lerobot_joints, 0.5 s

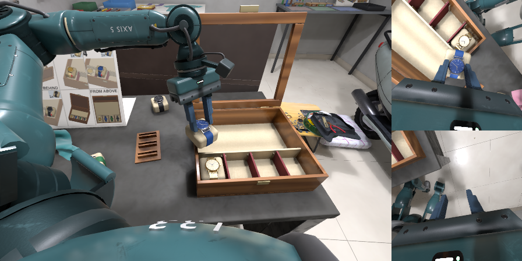R joints 108 60 -86 113 -75 104 26, 395 -265 201, 0 -1 -100, 48 -88 1, 45. L joints 112 60 -101 117 -63 83 -57, 370 193 155, -11 -27 -96, -92 39 0, 37. Torso joints 253. Base. Head 32 45. Camera 99 43 434, 61 37 -70, 52 -85 0
{"right_j1.pos": 107.8, "right_j2.pos": 60.3, "right_j3.pos": -86.4, "right_j4.pos": 113.1, "right_j5.pos": -74.6, "right_j6.pos": 104.5, "right_j7.pos": 26.1, "right_grip.pos": 41, "left_j1.pos": 111.9, "left_j2.pos": 59.9, "left_j3.pos": -101.3, "left_j4.pos": 117.1, "left_j5.pos": -62.6, "left_j6.pos": 82.6, "left_j7.pos": -57.1, "left_grip.pos": 34, "t1.pos": 253.5, "forward.pos": 0.0, "left.pos": 0.0, "turn_left.pos": 0.0, "pan.pos": 31.5, "tilt.pos": 44.7}

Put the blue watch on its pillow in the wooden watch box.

{"right_j1.pos": 107.9, "right_j2.pos": 60.2, "right_j3.pos": -86.3, "right_j4.pos": 113.0, "right_j5.pos": -74.4, "right_j6.pos": 104.6, "right_j7.pos": 26.1, "right_grip.pos": 41, "left_j1.pos": 109.4, "left_j2.pos": 46.5, "left_j3.pos": -98.6, "left_j4.pos": 113.9, "left_j5.pos": -60.1, "left_j6.pos": 82.8, "left_j7.pos": -66.8, "left_grip.pos": 28, "t1.pos": 252.5, "forward.pos": 0.1, "left.pos": 0.2, "turn_left.pos": 0.0, "pan.pos": 31.5, "tilt.pos": 44.7}
